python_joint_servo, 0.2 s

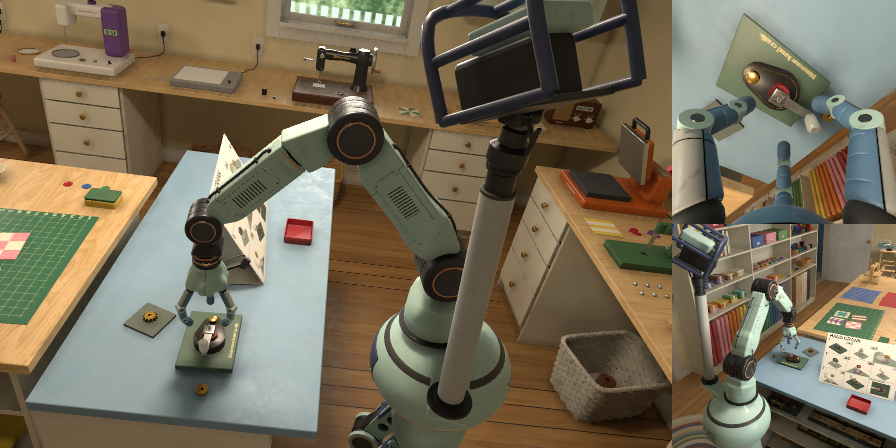R joints -18 29 102 -2 45 -91, 472 151 123, -1 0 -100, -35 94 0, 72, tips 0 -44 146, 38 22 147, -38 22 147. Torso joints 309. Base. Camera 76 924 958, 15 -82 -55, -96 -25 12
arm.servo_j([-0.308, 0.509, 1.773, -0.041, 0.781, -1.594])
arm.gripper.move(0.072)
arm.move_thumb(0.000, -0.044, 0.146)
arm.move_index(0.038, 0.022, 0.147)
arm.move_middle(-0.038, 0.022, 0.147)
torso.move(0.309)
base.move(0.000, 0.000, 0.000)

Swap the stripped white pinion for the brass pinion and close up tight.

arm.servo_j([-0.307, 0.515, 1.774, -0.042, 0.774, -1.590])
arm.gripper.move(0.070)
arm.move_thumb(0.000, -0.042, 0.146)
arm.move_index(0.036, 0.021, 0.147)
arm.move_middle(-0.036, 0.021, 0.147)
